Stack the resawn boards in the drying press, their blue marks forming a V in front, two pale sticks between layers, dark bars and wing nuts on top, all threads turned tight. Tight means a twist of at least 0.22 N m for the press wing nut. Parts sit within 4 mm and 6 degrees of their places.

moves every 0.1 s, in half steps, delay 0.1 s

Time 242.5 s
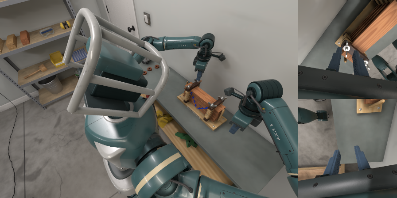C549 R568630313501600500573499568034e569594242 L555638400500600499452499412027e484594425

hold
R500500500
L500502500500504500500
L500506500502516500500
L498512500502530498500
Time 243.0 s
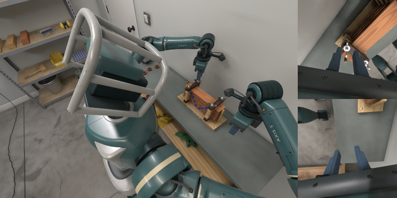C549 R568630313501600500573500568034e568594241 L555638400500600499451499413027e484594425

L498522500500528498500
L500530500500516500500
L500532500500506500500
L500528500500510500497
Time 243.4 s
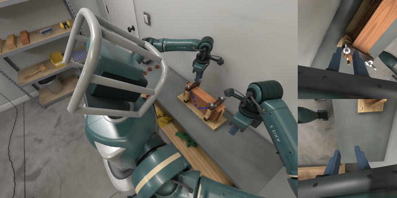C549 R568630313500600500573500568034e568594241 L554643401501600500437500422027e483596426

L500516502500542500500
L500506500500578500500
L500500500500596500497
L500500500500602502500
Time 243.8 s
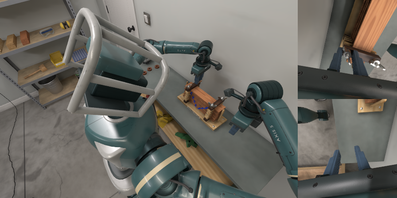C549 R568630313500600500573500568034e568594241 L554647401501600500417501444024e483599426

L498500498500604502497
L500500498500604500500
L500500500500602500497
L500500500500602500500
